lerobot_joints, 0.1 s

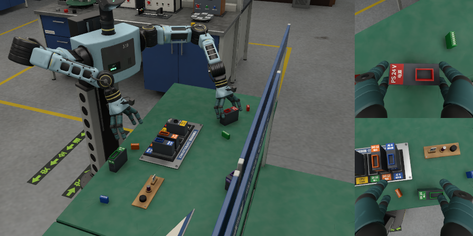R joints -22 125 21 131 94 -47 134, 450 -236 158, 39 11 -92, 26 -96 0, 102, tips 19 -60 131, 19 59 131, -19 59 131, -19 -59 131. L joints 89 61 -105 99 -109 50 -56, 581 287 53, 47 -9 -88, -19 -98 0, 99, tips 18 57 131, 19 -58 131, -19 -58 131, -19 58 131. Torso joints 647. Base. Camera 1375 -932 939, -58 61 -54, 73 68 -1
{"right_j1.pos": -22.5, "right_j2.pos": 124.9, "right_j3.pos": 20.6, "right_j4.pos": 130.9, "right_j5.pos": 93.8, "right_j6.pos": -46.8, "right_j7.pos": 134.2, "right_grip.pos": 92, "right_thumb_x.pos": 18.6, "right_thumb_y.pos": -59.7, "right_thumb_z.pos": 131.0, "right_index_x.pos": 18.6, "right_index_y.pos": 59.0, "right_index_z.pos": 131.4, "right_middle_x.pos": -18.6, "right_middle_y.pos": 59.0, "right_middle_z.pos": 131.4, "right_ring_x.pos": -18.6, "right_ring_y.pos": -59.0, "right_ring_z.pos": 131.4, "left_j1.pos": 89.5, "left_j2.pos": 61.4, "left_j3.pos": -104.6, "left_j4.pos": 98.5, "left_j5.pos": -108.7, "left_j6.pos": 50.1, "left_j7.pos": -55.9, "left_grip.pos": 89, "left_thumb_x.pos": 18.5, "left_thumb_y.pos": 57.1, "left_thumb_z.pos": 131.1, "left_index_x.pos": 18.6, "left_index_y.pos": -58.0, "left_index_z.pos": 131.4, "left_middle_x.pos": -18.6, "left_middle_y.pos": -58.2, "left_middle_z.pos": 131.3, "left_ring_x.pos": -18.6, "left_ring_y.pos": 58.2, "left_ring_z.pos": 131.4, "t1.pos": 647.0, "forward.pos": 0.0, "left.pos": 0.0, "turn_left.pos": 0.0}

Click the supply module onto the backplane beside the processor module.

{"right_j1.pos": -22.4, "right_j2.pos": 124.8, "right_j3.pos": 20.6, "right_j4.pos": 130.9, "right_j5.pos": 93.8, "right_j6.pos": -46.8, "right_j7.pos": 134.2, "right_grip.pos": 92, "right_thumb_x.pos": 18.6, "right_thumb_y.pos": -59.3, "right_thumb_z.pos": 131.6, "right_index_x.pos": 18.6, "right_index_y.pos": 59.3, "right_index_z.pos": 131.3, "right_middle_x.pos": -18.6, "right_middle_y.pos": 59.3, "right_middle_z.pos": 131.3, "right_ring_x.pos": -18.6, "right_ring_y.pos": -59.3, "right_ring_z.pos": 131.3, "left_j1.pos": 89.5, "left_j2.pos": 61.4, "left_j3.pos": -104.5, "left_j4.pos": 98.6, "left_j5.pos": -108.7, "left_j6.pos": 50.2, "left_j7.pos": -55.9, "left_grip.pos": 70, "left_thumb_x.pos": 18.5, "left_thumb_y.pos": 47.4, "left_thumb_z.pos": 131.0, "left_index_x.pos": 18.6, "left_index_y.pos": -48.5, "left_index_z.pos": 131.3, "left_middle_x.pos": -18.6, "left_middle_y.pos": -49.0, "left_middle_z.pos": 131.3, "left_ring_x.pos": -18.6, "left_ring_y.pos": 48.8, "left_ring_z.pos": 131.3, "t1.pos": 647.0, "forward.pos": 0.1, "left.pos": -0.1, "turn_left.pos": 0.0}
